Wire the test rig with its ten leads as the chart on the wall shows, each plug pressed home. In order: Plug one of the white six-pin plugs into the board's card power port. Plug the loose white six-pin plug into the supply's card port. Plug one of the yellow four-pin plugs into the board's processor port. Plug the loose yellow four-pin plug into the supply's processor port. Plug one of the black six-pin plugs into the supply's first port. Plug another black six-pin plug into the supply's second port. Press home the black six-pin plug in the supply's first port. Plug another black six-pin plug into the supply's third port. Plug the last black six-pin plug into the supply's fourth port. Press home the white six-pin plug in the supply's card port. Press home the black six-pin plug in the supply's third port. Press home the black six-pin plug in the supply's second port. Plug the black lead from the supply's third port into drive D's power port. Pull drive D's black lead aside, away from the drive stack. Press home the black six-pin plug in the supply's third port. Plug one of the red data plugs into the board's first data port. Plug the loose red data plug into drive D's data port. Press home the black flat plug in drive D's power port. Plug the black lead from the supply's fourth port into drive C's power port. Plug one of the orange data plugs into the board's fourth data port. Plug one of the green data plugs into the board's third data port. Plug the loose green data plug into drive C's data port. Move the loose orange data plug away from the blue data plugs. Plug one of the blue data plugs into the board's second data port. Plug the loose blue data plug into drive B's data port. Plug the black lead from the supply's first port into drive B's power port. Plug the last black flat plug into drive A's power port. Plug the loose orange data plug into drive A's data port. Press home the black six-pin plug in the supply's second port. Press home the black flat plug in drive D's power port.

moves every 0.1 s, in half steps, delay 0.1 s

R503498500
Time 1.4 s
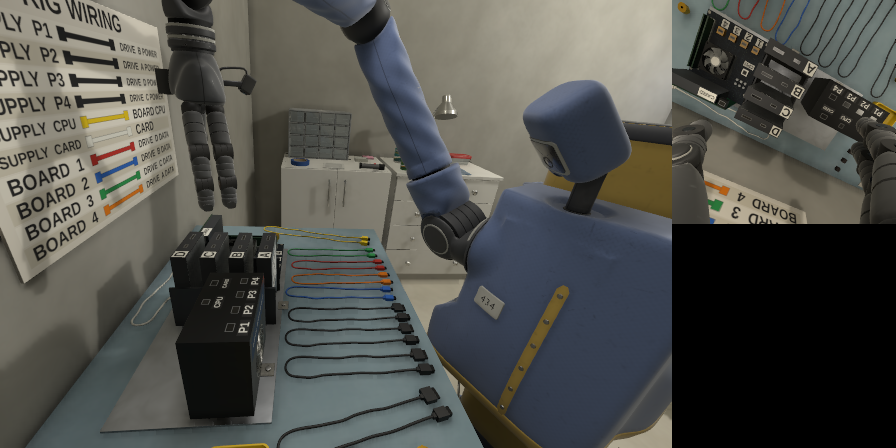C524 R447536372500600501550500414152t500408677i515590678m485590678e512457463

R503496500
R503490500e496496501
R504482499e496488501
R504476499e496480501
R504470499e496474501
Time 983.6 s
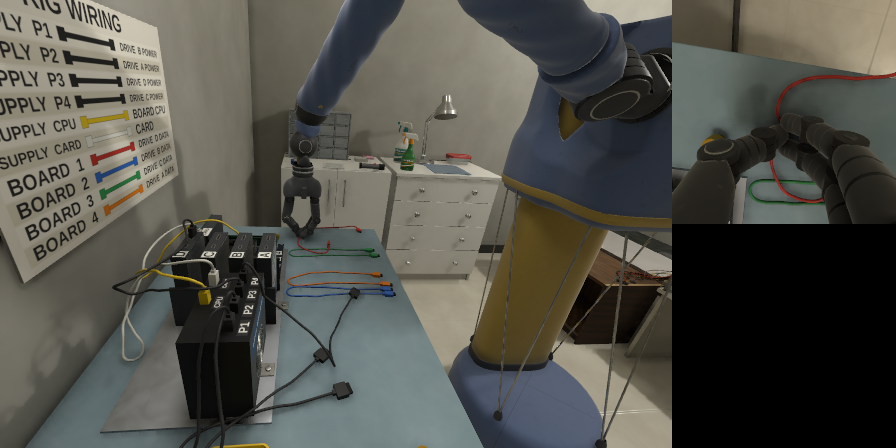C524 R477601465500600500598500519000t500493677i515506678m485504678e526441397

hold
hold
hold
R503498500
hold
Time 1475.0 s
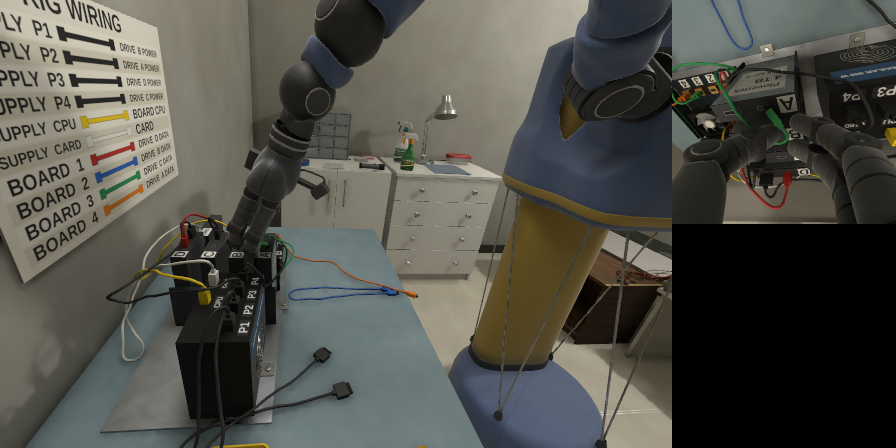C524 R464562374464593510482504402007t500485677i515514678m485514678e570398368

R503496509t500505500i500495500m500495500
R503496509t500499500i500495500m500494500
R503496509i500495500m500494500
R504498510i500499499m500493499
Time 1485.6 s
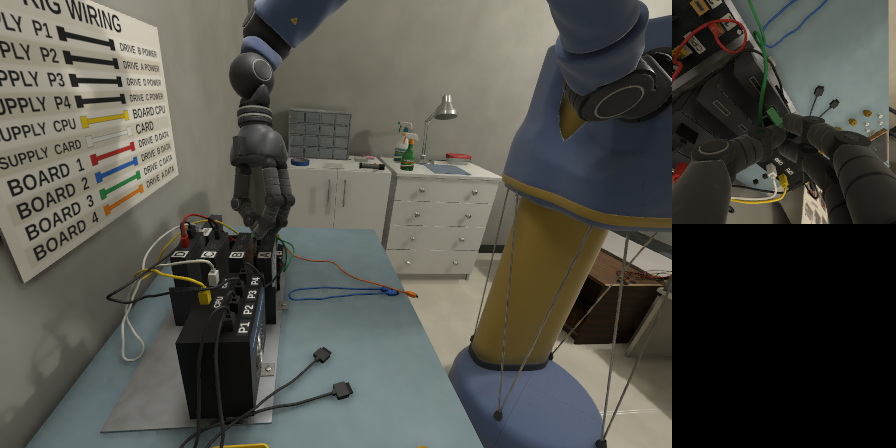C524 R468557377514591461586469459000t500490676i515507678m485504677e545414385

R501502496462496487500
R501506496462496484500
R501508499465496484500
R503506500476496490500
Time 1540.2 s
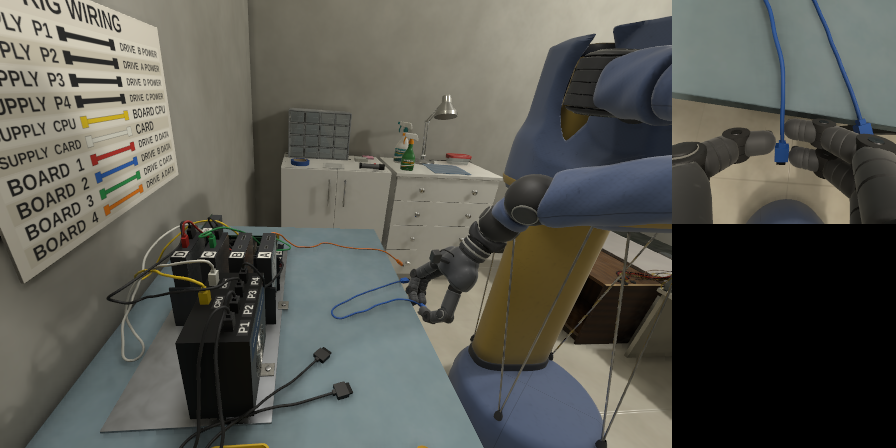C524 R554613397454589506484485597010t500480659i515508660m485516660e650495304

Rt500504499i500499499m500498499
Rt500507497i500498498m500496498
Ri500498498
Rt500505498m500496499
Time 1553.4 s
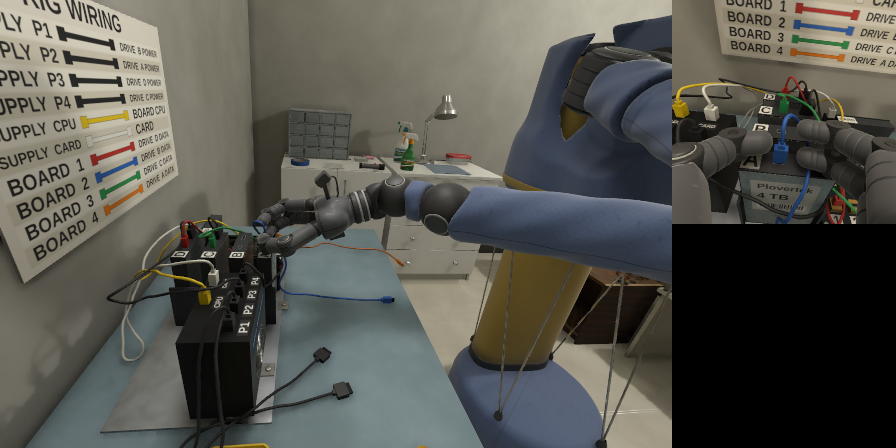C524 R466563380406532489487495599023t500477659i515521660m485524661e633528312

R527494505m500499500e516494496
R535490505m500498500
R540482506
R544460508
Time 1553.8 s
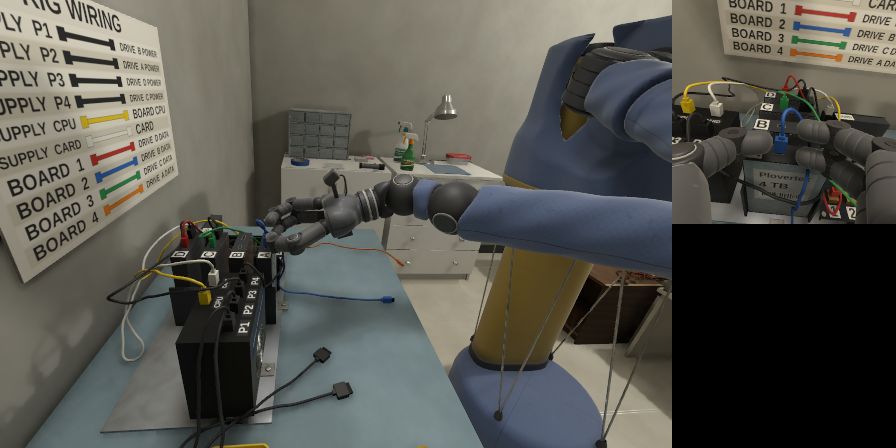C524 R471562380406532489487495599022t500477659i515521660m485523661e637527311

R545442506m500499499
R531456506e513458487
R511482503e500478494
Re494496500
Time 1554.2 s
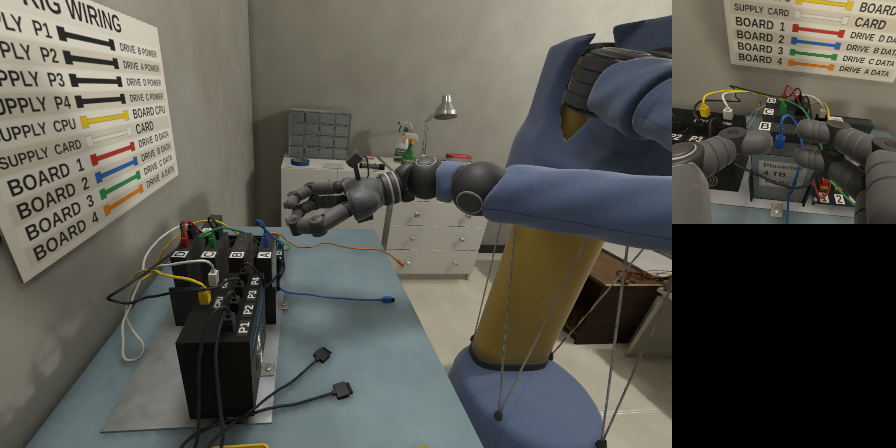C524 R479553381406531489487496599022t500477659i515521660m485521660e643520308

hold
Ri500500501m500500501
Rt500492508i500508508m500508508
Rt500473518i500529518m500529518
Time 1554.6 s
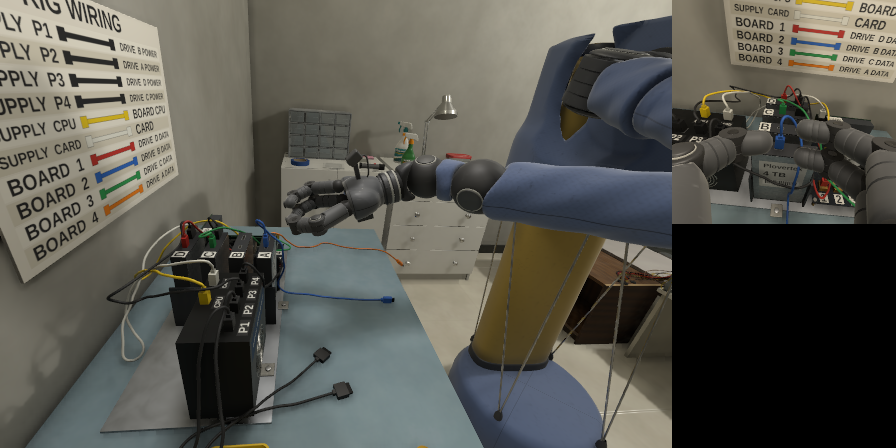C524 R479553381406532489487495599022t500477659i515521660m485521660e642520308

Rt500451519i500546518m500547518
Rt500446509i500552509m500553509
Rt500464501i500536501
Rt500479496i500519498m500519498
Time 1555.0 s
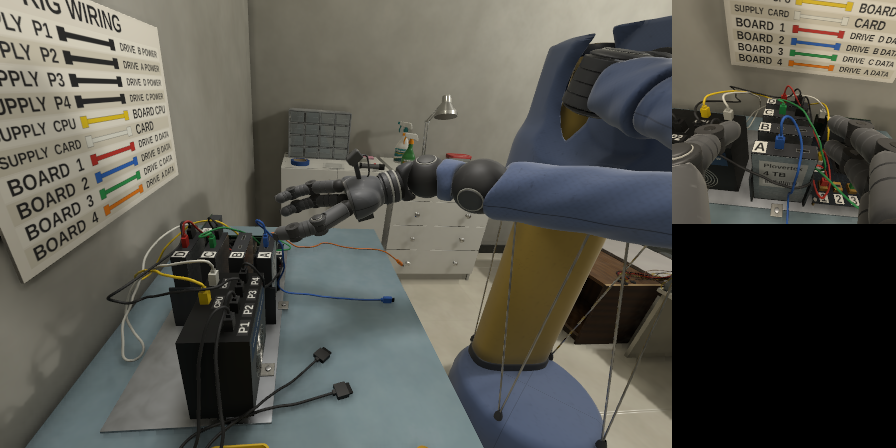C524 R479553381406532489487495599115t500430680i515567681m485568681e642520308

Rt500490498i500511498m500511498
hold
hold
R503492506503506489500t500509500i500491500m500490500
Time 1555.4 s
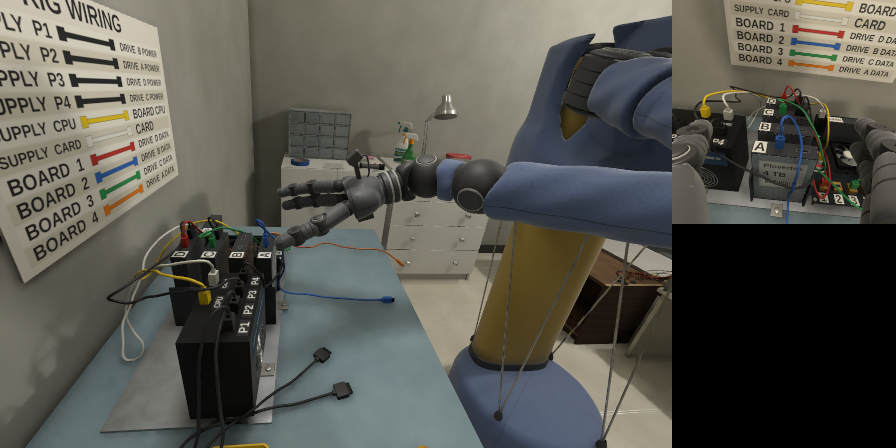C524 R479553381406532489487495599152t500408677i515590678m485590678e642520308

R501486507505514479500t500512500i500488500m500488500
R503484506505518470500t500510499i500489499m500489499
R504484507505518468500t500508499i500490499m500490499
R504484507505518465500t500507500i500489500m500488500e450346501
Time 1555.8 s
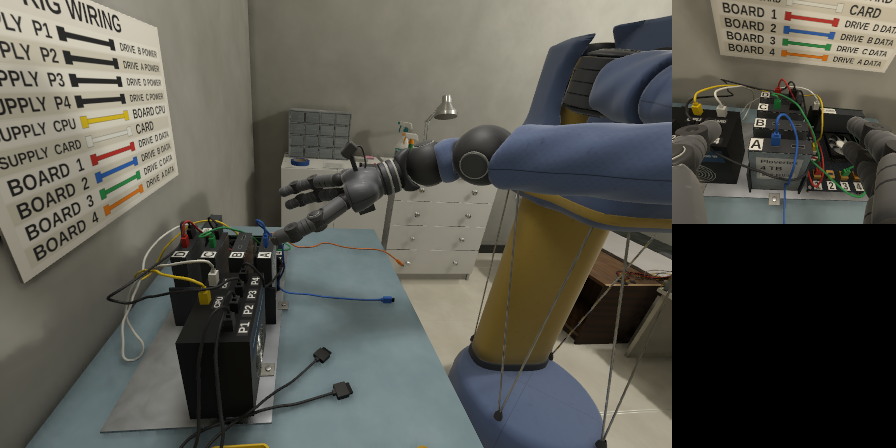C524 R479552383410543498495494600137t500419677i515578678m485579678e638499305

R503484506505520465500t500507500i500488500m500487500e452362508
R503482506502520465500t500506499i500488500m500487500
R503484506502520465500t500507499i500488500m500488500
R503484509502520465500t500508500i500488500m500487500
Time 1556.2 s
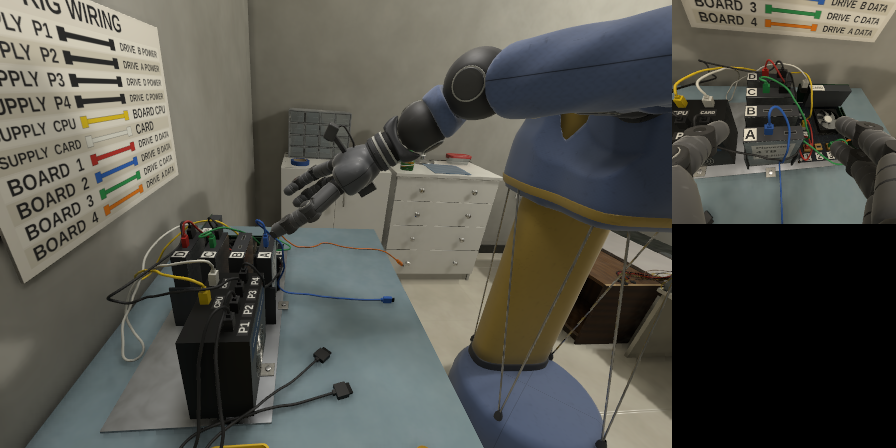C524 R480550384423563511507491599113t500428677i515564678m485563678e629471306

R501482510500520466500t500509500i500488500m500487500
R500484508499520465500t500509500i500488500m500488500
R500484508498520466500t500509500i500488500m500488500
R500486508498520466500t500510500i500488500m500488500e429432539
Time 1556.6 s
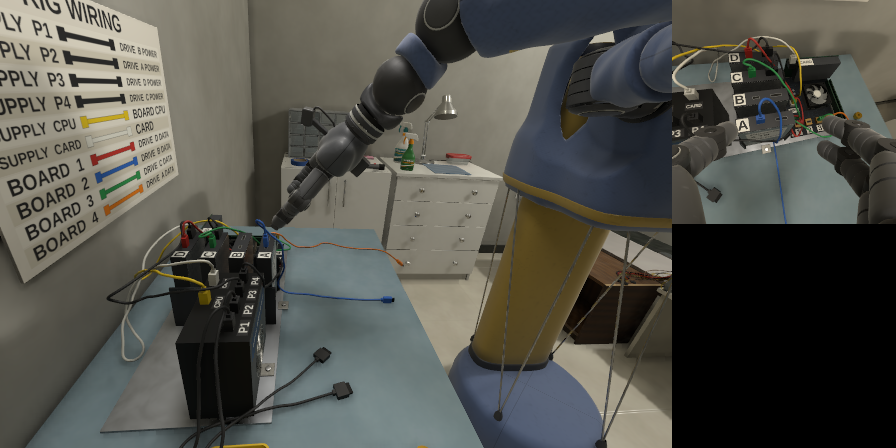C524 R480548385444580521519487597088t500439676i515550678m485548678e619453311

R498484510496520467500t500510500i500488500m500488500
R498486510496522467500t500512500i500488500m500488500
R498488510495522469500t500512500i500488500m500488500
R497488508493522470500t500512500i500488500m500488500
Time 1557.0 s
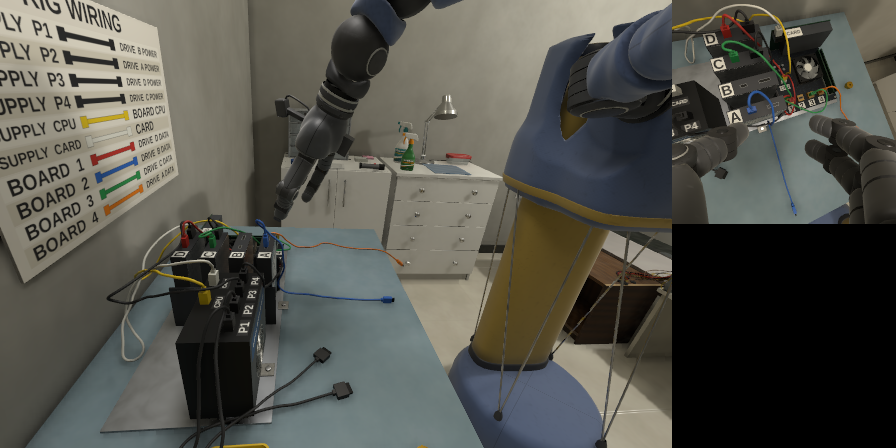C524 R481546387468591526530484594061t500451677i515535678m485533678e605439320

R498488507493524470500t500512500i500488500m500488500
R497490506495526472500t500512500i500490500m500495500
R497492506493526473500t500512500i500495500m500495500
R496492504490528476500t500512500i500497500
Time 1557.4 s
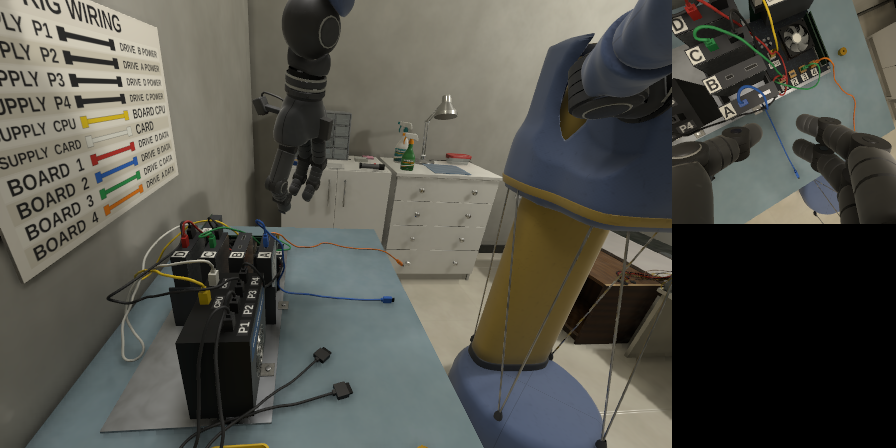C524 R481544388493597525542480588032t500467677i515521678m485520678e589427332

R496494504489528477500t500502500m500499500
R496494504489530477500t500503499i500495499m500495499
R496496501489532480500t500504500i500499500m500499500
R494498500489532483500
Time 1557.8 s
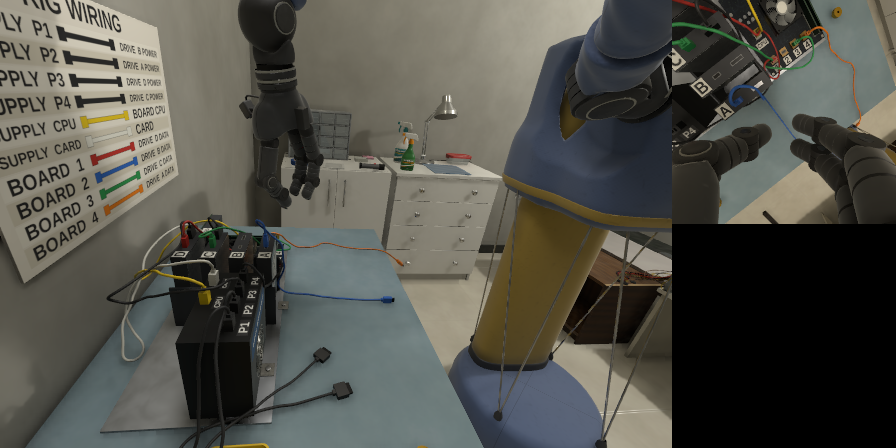C524 R480543388515597518557477579020t500475676i515517678m485518678e571417350

R496498499490532484500t500504500e421472611
R494498497489534486500t500503499i500497499m500497499
R493500496490536490500t500501500i500501500m500501500
R493502493490536493500
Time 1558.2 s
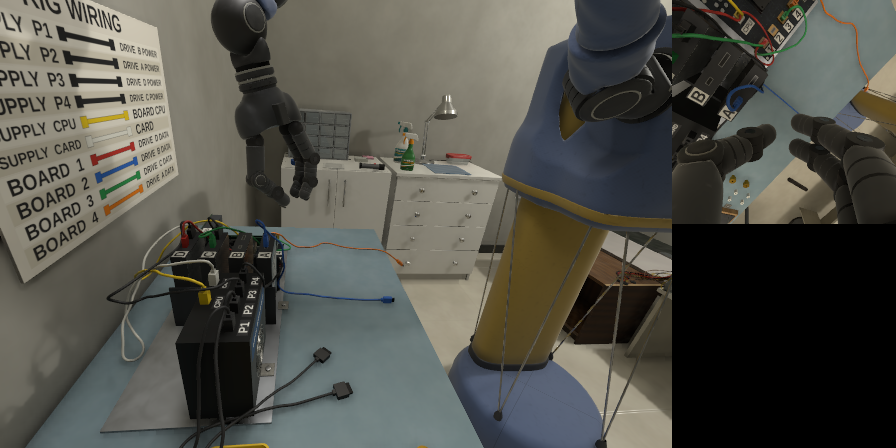C524 R479543387529595505572475565014t500480676i515517678m485516678e557409372

R493502490492536494500
R492504491494536497500
R492504491497536497500
R493504490497538497500
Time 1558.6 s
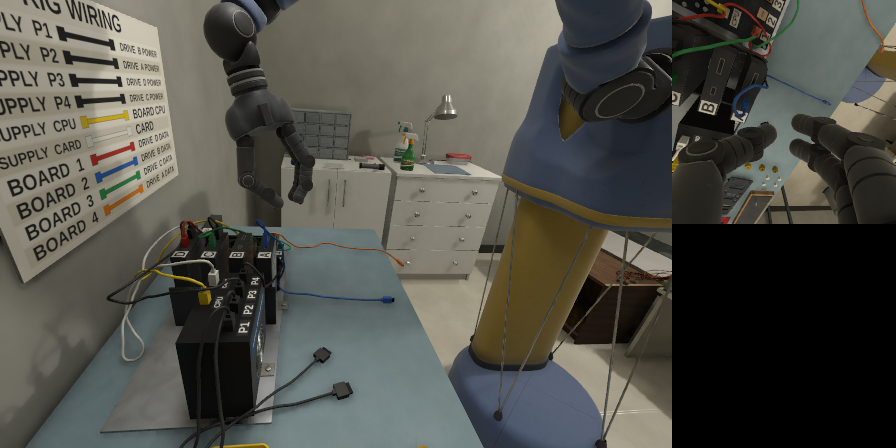C524 R477544384533594492586474545014t500480676i515517678m485517678e550406387

R492504489497538500500
R492506489499538501500
R493506487497538500500
R493504487497538500500e484508518
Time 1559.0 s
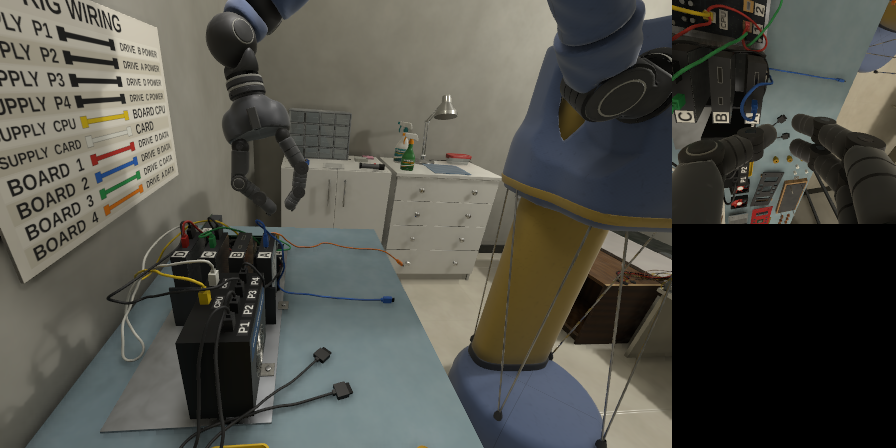C524 R474546381530593482594473519015t500480676i515518678m485518678e547404395

R492504489497536500500e487516498
R492504489499536501500
R492506489499538501500e491508506
R492504489497538500500e494514491
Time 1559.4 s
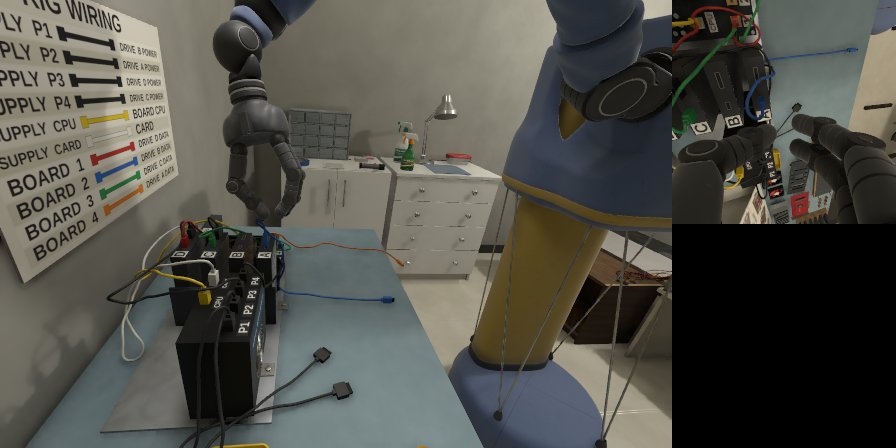C524 R472548378524593473596473492015t500480676i515518678m485518678e547403396

R493504490497538500500e494514489
R493504487497538503500
R493504487497536503500
R496502493497526500500
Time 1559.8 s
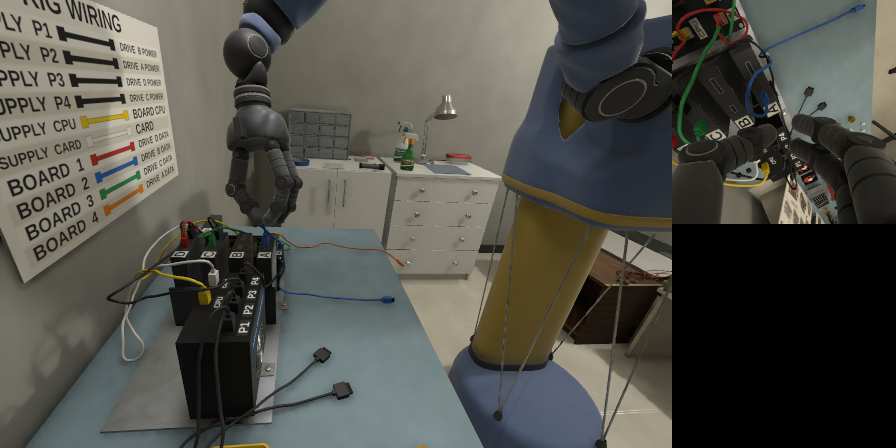C524 R469550374515593466590473466015t500480676i515518678m485518678e548402394

R499498499499512501500
hold
R503496500500500500500
hold
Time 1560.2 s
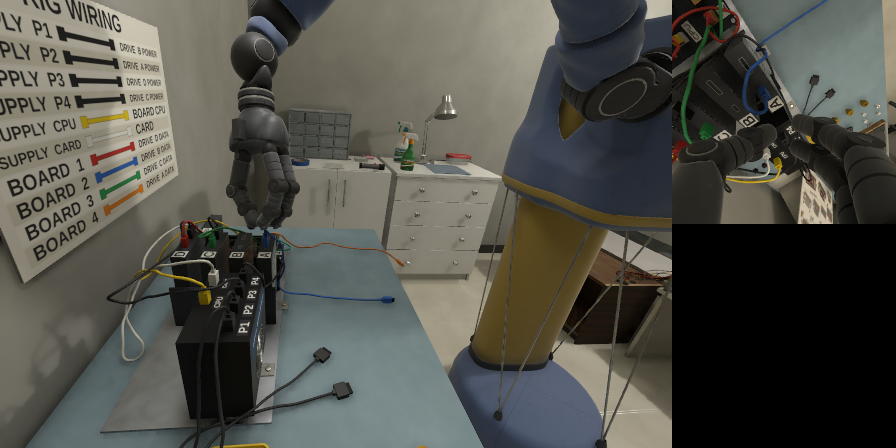C524 R468551373510592463585473455015t500480676i515518678m485518678e549401395

hold
R503506503
R503522503
R504534504
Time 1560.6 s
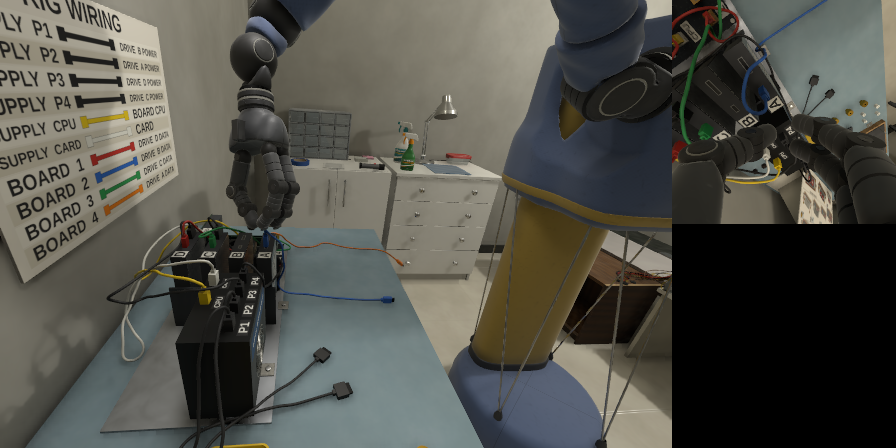C524 R469551373510592463585473455015t500480676i515518678m485518678e549402395

R504534507
R503524511
R503510517500500500500
R504500518
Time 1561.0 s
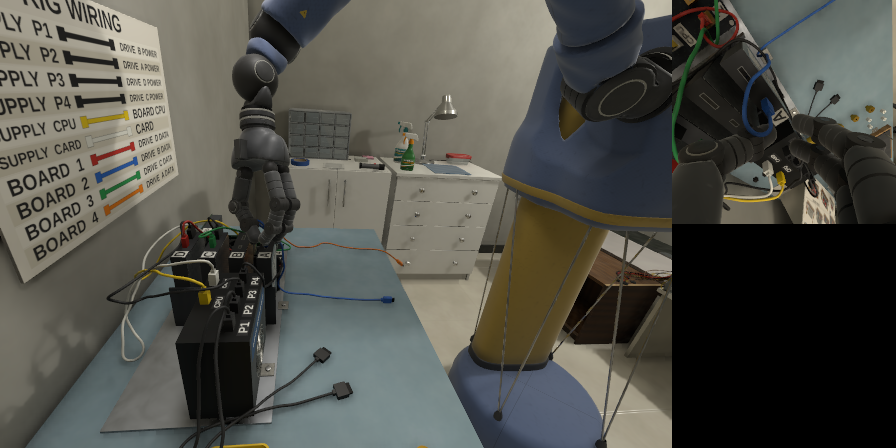C524 R469559374510592463585473455015t500480676i515518678m485518678e546406394

R503498517
R503498514
R504498513
R504498510
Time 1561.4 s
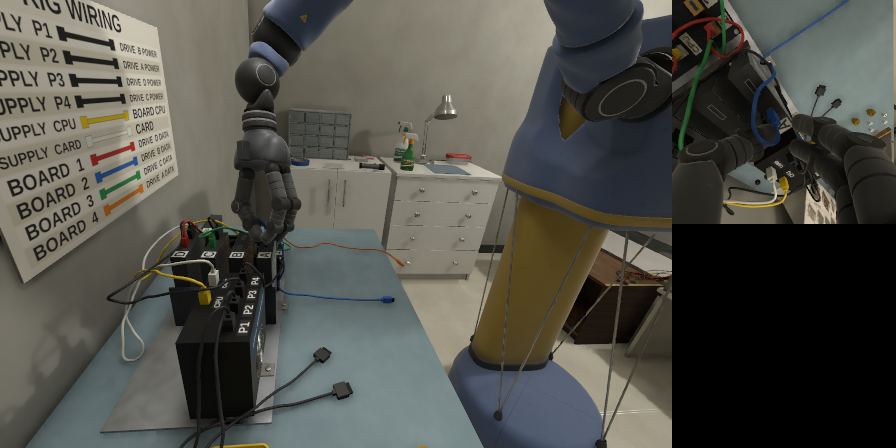C524 R469559377510592463585473455015t500480676i515518678m485518678e545406395

hold
hold
hold
R500496503t500505500i500495500m500496500
R499498504
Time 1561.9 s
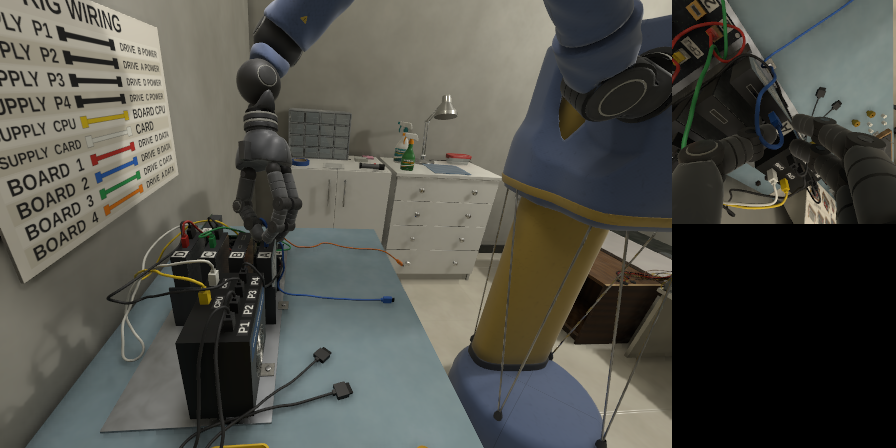C524 R469560378510592463585473455015t500480676i515518678m485518678e545406395

R497498506t500505500i500495500m500495500
R497498506t500505500i500495500m500495500
R497498506t500505500i500495500m500495500
R497498506t500505500i500495500m500495500
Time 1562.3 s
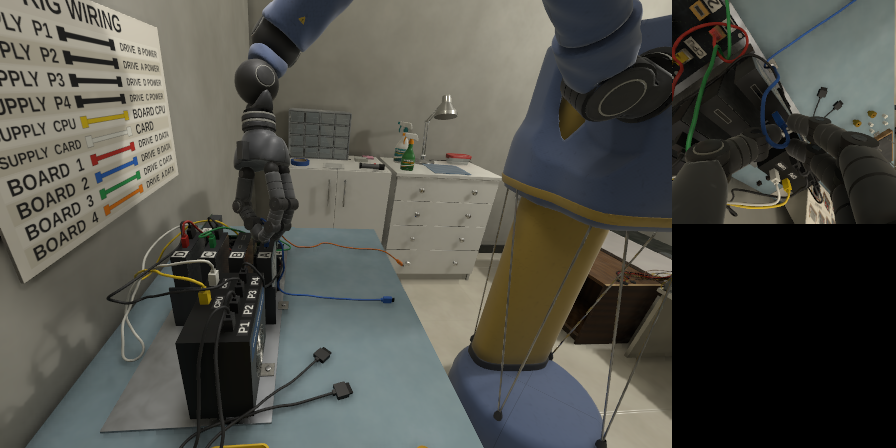C524 R468560378511592463585473455003t500486676i515512678m485512678e544407396

R496498504t500505500i500499500m500495500
R496500504t500499500i500500499m500495500
Rm500495500
R499500504t500503498i500495498m500499499
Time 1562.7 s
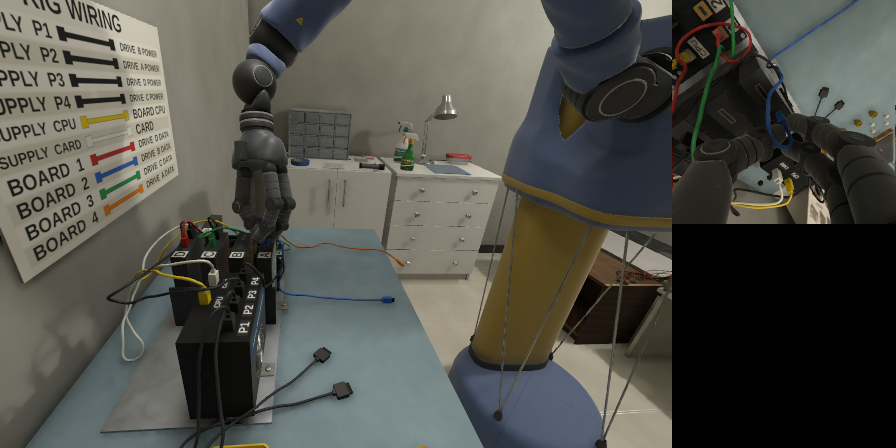C524 R467560379511592463585473455000t500490677i515512679m485507678e544408397

Rt500508497i500492498m500498498
Rt500512496i500489497m500496497
Rt500511496i500489496
Rm500495498
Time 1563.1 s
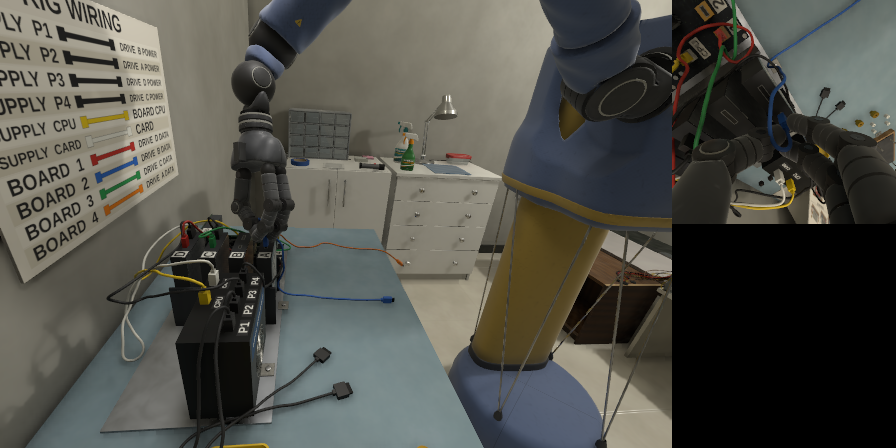C524 R467560379511592463585473455000t500491676i515512679m485505677e543408397

Rt500506497i500492497m500498499
Rt500504499i500493498m500499500
Rt500504498
R501492501t500505498i500493497
R501484501t500507497i500491497m500497499
